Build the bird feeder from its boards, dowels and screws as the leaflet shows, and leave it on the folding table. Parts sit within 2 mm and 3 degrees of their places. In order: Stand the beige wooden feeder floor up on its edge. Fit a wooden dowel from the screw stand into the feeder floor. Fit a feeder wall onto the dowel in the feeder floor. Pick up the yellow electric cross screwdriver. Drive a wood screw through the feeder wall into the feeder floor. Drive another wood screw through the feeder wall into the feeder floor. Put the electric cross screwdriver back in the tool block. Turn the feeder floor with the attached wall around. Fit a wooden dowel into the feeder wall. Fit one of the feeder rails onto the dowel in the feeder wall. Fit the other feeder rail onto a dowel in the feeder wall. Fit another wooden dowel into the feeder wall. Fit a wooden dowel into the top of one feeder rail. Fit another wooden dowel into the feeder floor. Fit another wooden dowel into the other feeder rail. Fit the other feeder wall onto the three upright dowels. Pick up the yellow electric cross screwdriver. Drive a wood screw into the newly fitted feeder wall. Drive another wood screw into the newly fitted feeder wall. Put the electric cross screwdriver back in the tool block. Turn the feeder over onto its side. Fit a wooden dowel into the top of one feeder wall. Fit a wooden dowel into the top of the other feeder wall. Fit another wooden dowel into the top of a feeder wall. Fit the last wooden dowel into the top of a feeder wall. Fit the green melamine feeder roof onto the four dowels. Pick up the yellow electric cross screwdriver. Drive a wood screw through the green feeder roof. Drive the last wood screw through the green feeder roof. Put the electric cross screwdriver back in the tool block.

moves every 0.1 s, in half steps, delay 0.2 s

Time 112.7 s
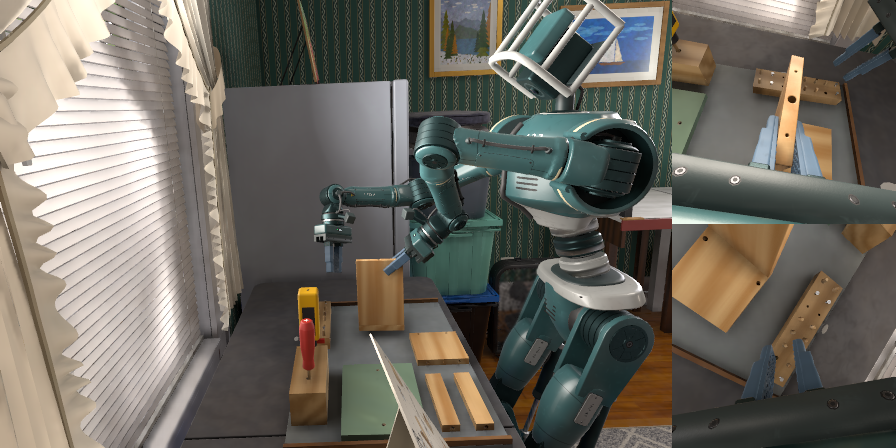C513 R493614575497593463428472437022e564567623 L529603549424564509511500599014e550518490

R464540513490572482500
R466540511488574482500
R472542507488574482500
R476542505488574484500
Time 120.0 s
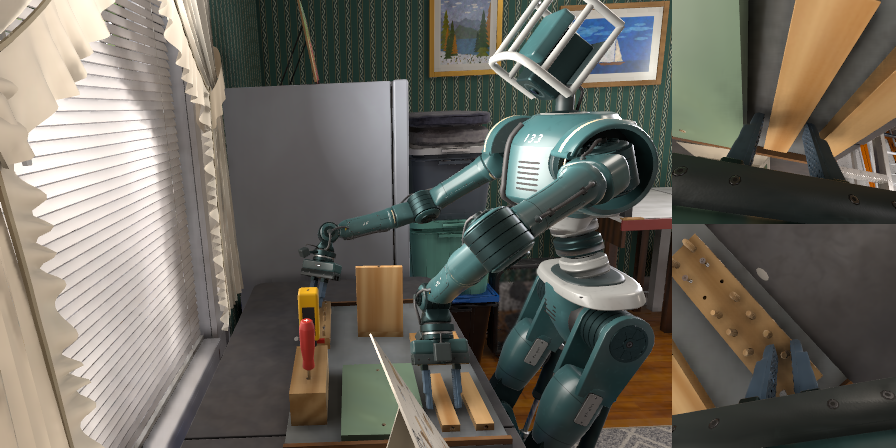C513 R479640580478589461414501551007e564575612 L548647463498587450600501498036e562552433

hold
hold
hold
hold
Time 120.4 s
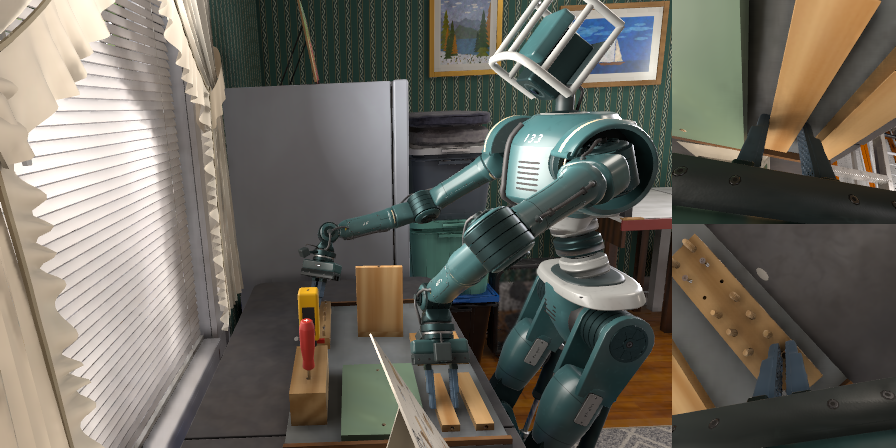C513 R479640580478589461414501551006e564575612 L548647463498587450600501498032e562552433

R500492500
R500484500
R500474500
R500466500
R502458500500498500500
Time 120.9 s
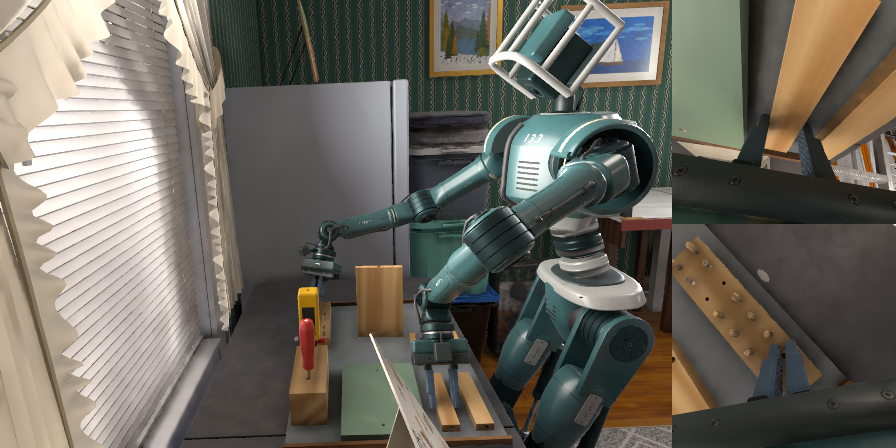C513 R479638580478589461414501551006e564575614 L548647463498587450600501498032e562552433

R506452494500494500500
R531448471500480500500e510502516
R561452447500464500500
R585484434500460500500
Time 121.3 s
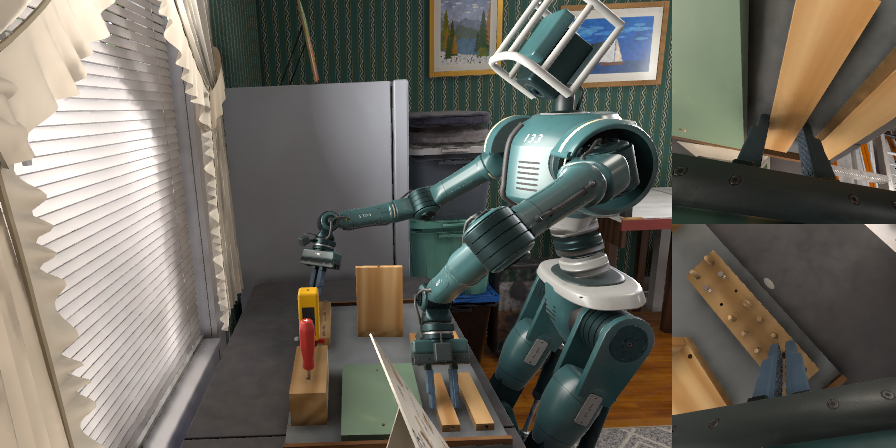C513 R480629579478589460412500548006e565574618 L548647463498587450600501498032e562552433

R597520434500462500500
R597548434500462498500
R589556438500466498500
R571552443500478498500
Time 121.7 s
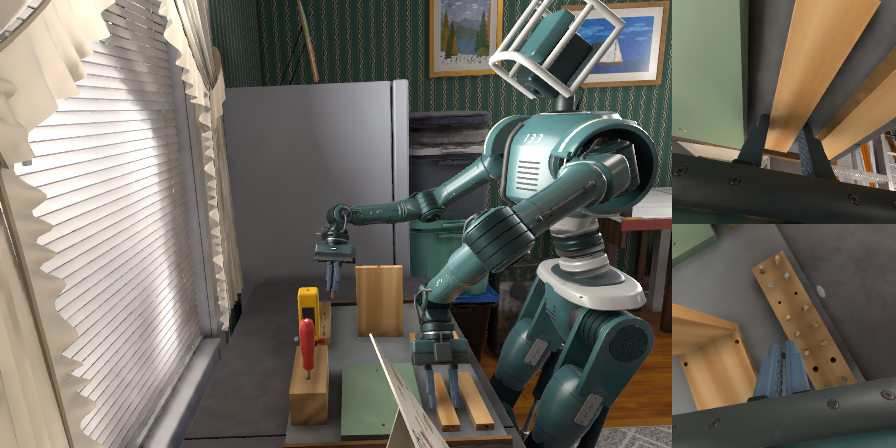C513 R495626568488589457403499525006e570578621 L548647463498587450600501498032e562552433

R551540457500490500500
R527530477
R510522490
hold
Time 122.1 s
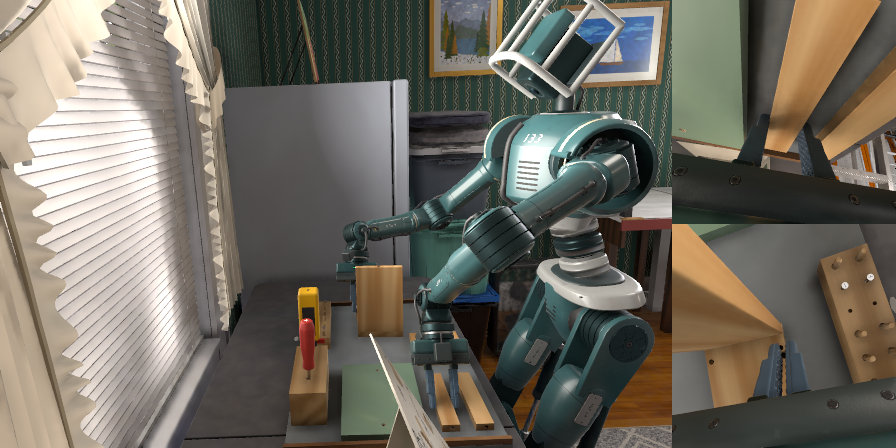C513 R511637555496590456400500508006e576585620 L548647463498587450600501498032e562552433

R500504500
hold
hold
R498502500500502500500
R498504500
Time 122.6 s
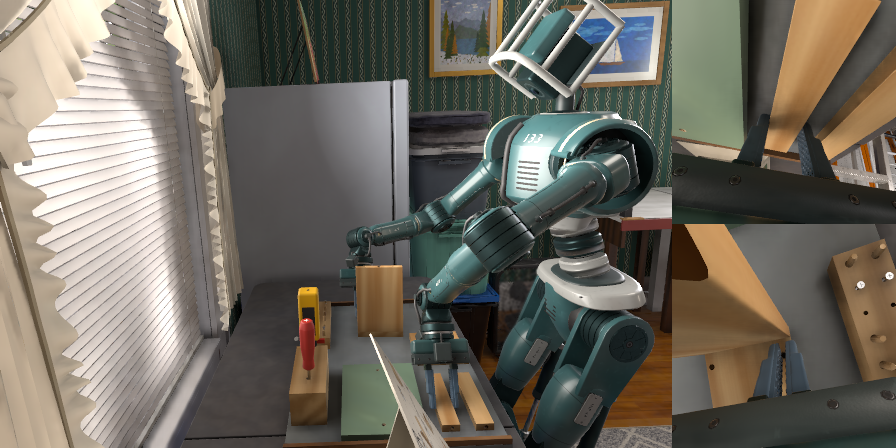C513 R511639555496589455400500508006e576585619 L548647463498587450600501498032e562552433

R498506500
R498510500
R500512500
R500514498
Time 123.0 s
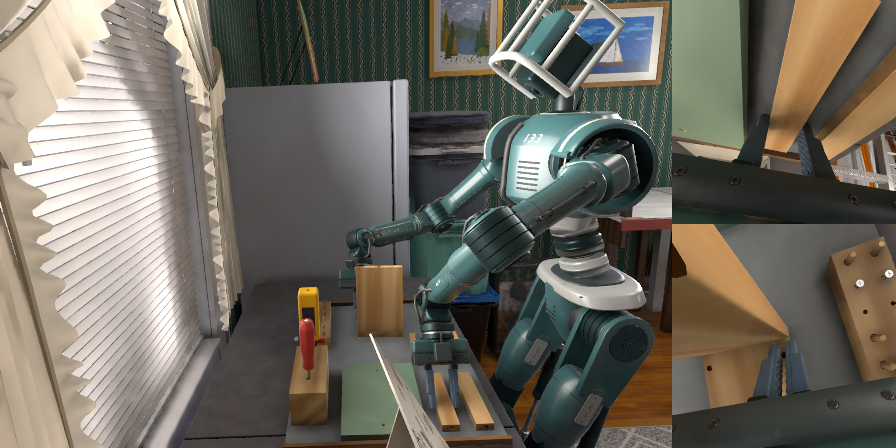C513 R511640555496589456400500509006e576585619 L548647463498587450600501498032e562552433

R500516498
R500518498
R500520498
R500520498
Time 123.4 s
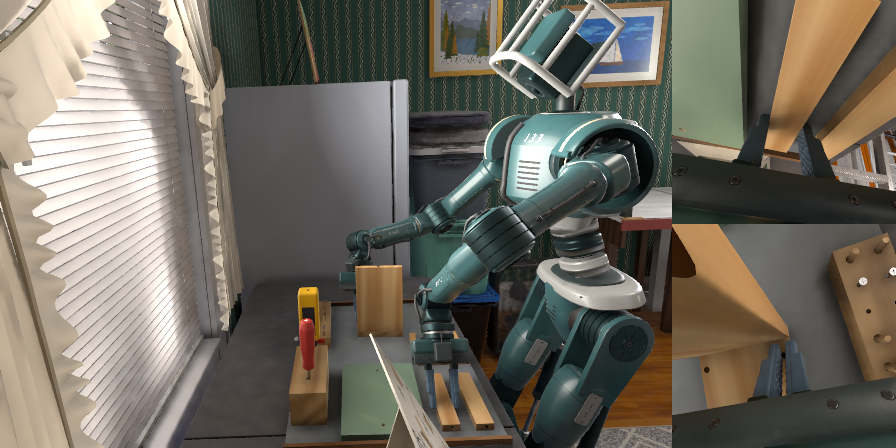C513 R511642555496589455400500509006e576586618 L548646463498587450600501498032e562552433

hold
R500518498
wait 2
R500508500502500500510 L498490500
R498502500500500500509 L496478504502498500500
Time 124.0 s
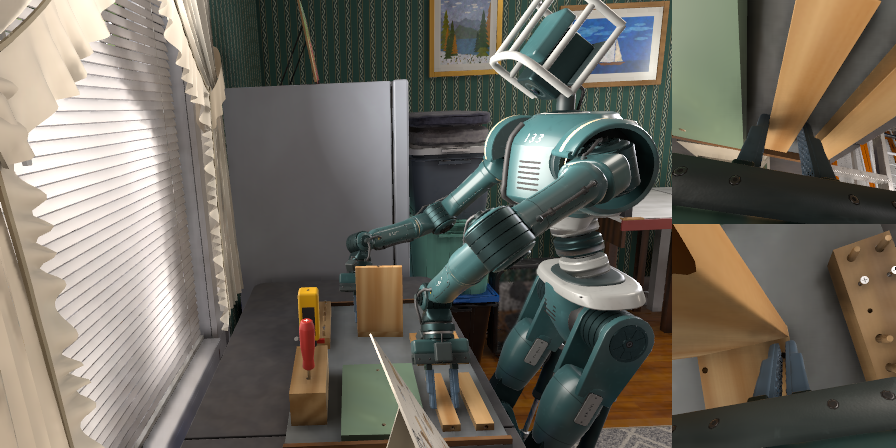C513 R511642555496589455400500509006e576586618 L548647463498587450600501498032e562552433

R496496500 L492464520514494504500
R498490500 L489456544528490509500
R500484500 L482460576546486513500
R502472502500500500521 L476466602560482519500
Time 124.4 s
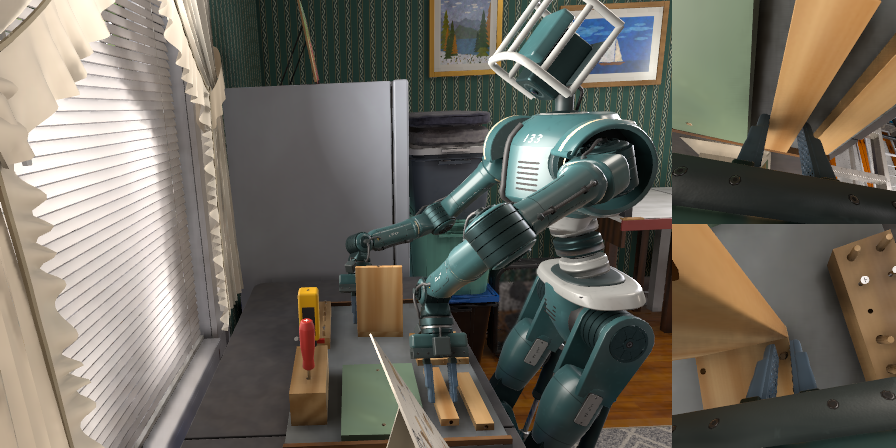C513 R511643555496589455400500509015e576586618 L547642465498588453600503499032e562549430

R512452514500498502500 L472466613568478521500
R522436522500492504500 L470464615570478521500e529506469
R525428527502470514500 L470462615572478522500e527512477
R519426524501446524500 L470462615572478524500
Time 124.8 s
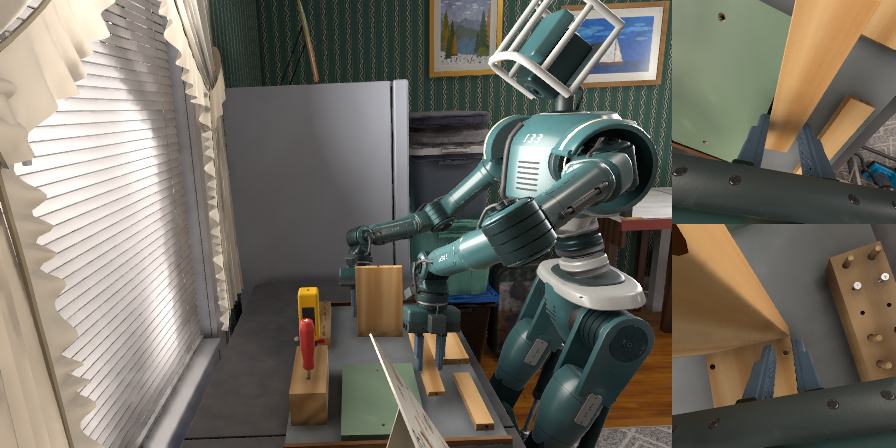C513 R512635557495589455400499508029e577584624 L542633487488599496598512518032e568548422

R516430518501434530500 L468460615572478524500
R514434512499432530500 L468456613572478524500
R514436506501432532500 L470452613572478524500
R514438502501432532500 L472454607570480521500
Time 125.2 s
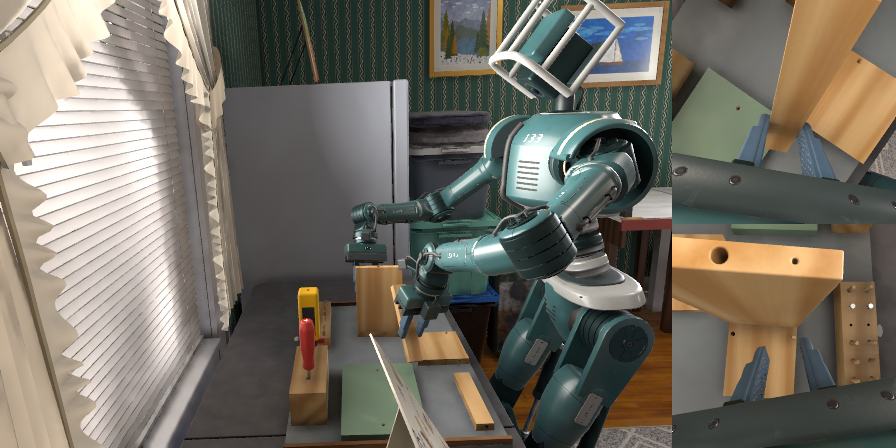C513 R516621561496589455404484476036e578579630 L536626508473589536592513537032e572552420

R516442496501430532500 L476462588558484517500
R514444492501430530500 L483472560542486513500
R514448488501432530500 L489484532524492509500
R514448486501432532500
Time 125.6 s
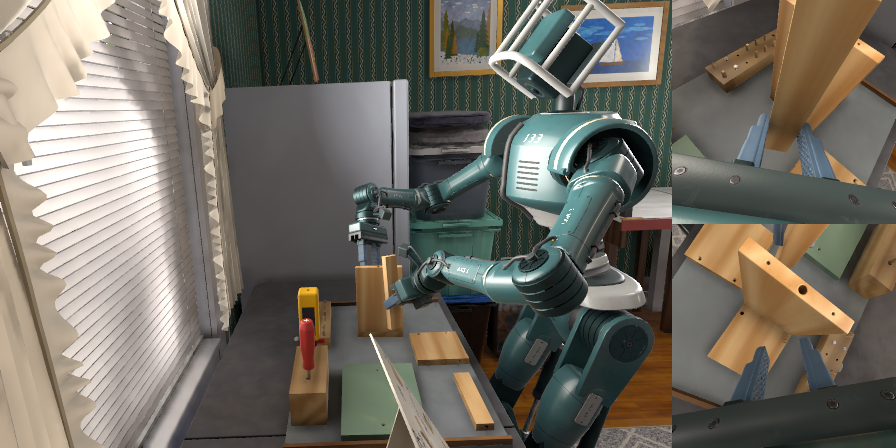C513 R519608561498589454434465434036e576573634 L531616530455559567584503554032e579568423

R514450484501432532500
R512454484501432530500
R514456482501430530500
R512458480501430530500
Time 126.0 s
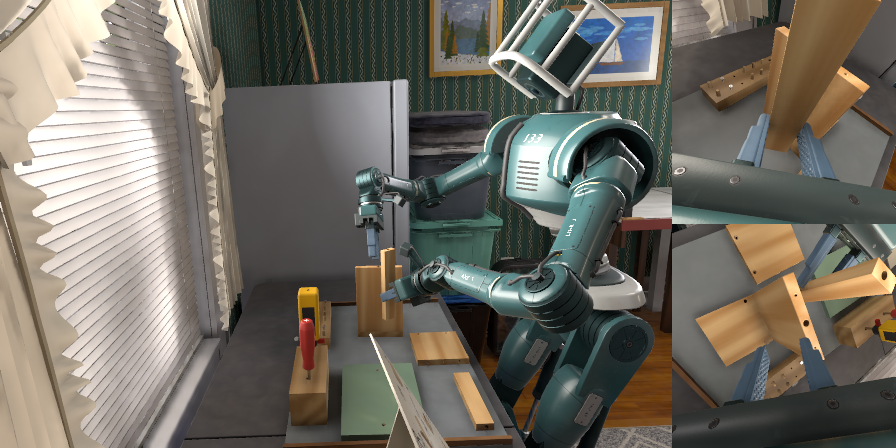C513 R522595558501590456489456411036e571567633 L529614534451549571582500557032e582574425

R512460478501430530500
R512464478503432528500
R512466478503430528500
R510468478501430528500
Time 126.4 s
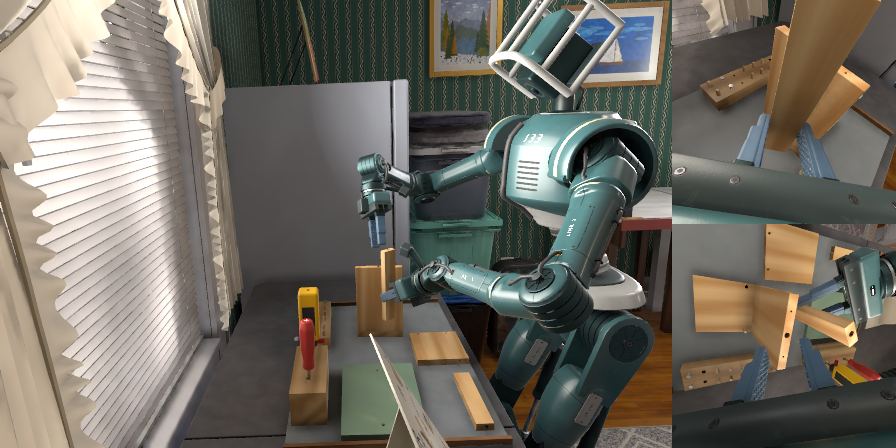C513 R525587554503591458543461419036e566563631 L529614534451550571582500557032e582574425

R509470476501430528500
R508474478503430528500
R509476476503430526500
R508478478503428526500
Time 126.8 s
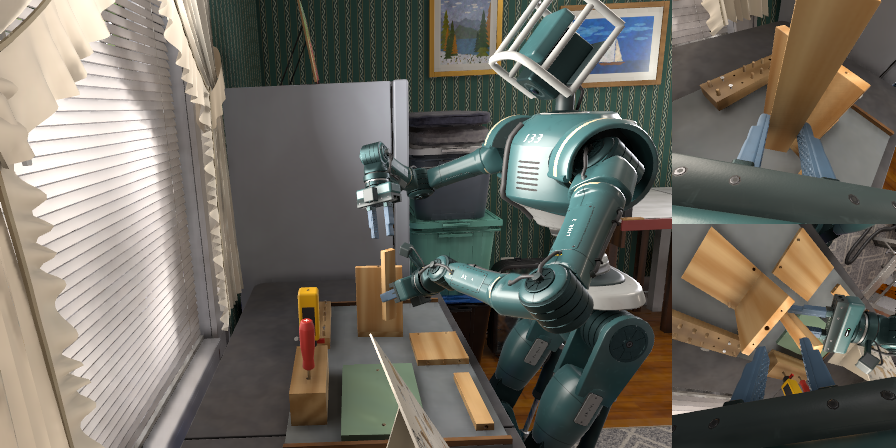C513 R527581550505592461580473446036e562560628 L529614534451550571582500557032e582574425

R506480478503428524500
R506484480503428524500
R506486480504430522500e480466484
R506488480506428522500
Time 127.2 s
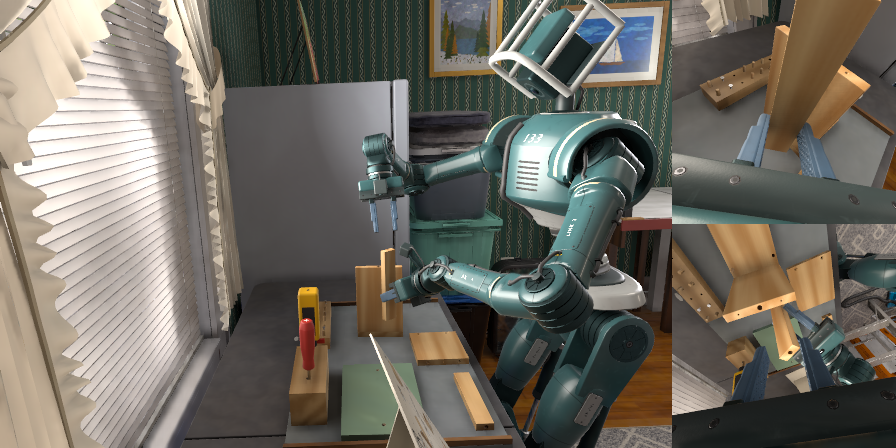C513 R528576544506594467600494500036e557554621 L529614534451550571582500557032e582574425

R504490480506428522500
R504496482506428520500e484470480
R502498484506428518500e486464486
R500498486506428516500e486470480
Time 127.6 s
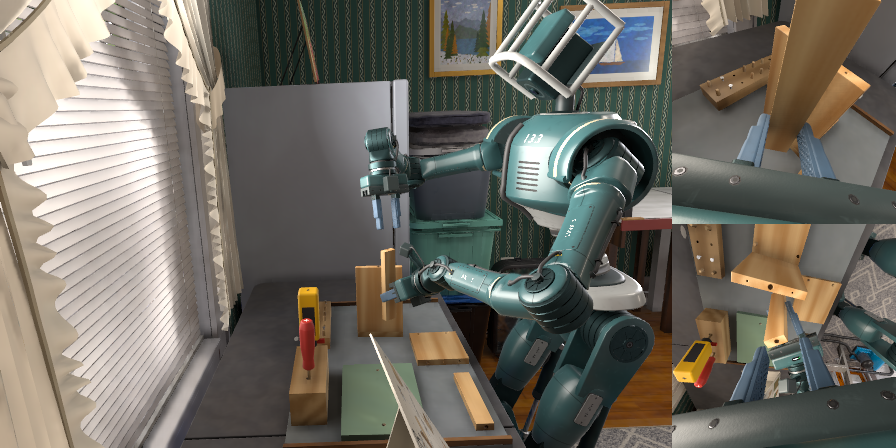C513 R530573540506596474586509550036e553548617 L529614534451550571582500557032e582574424

R500502484506426516500
R500504486508426516500
R498508488508426514500e490472484
R498510490508426512500e490468484
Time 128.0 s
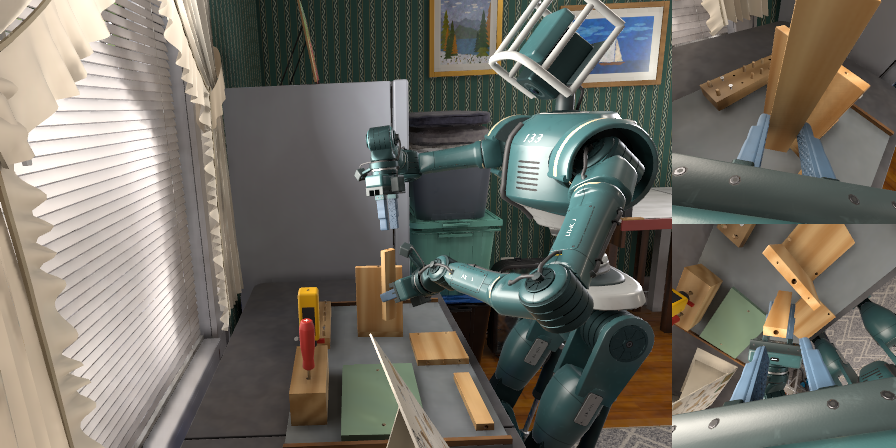C513 R530574537505598481547514587036e550543613 L529614534451550571582500557032e582574425

R498512492510426512500
R496516492510424510500
R494518492510426508500
R494518494510428508500
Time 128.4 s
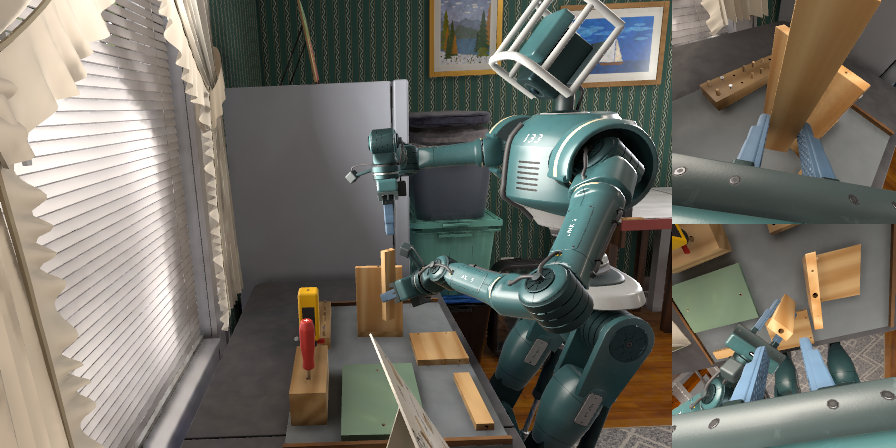C513 R530576535504599491493510599036e549539609 L529614534451550571582500557032e582574425

R496514496508442506500
R498512498506458504500
R498506498504476502500
hold
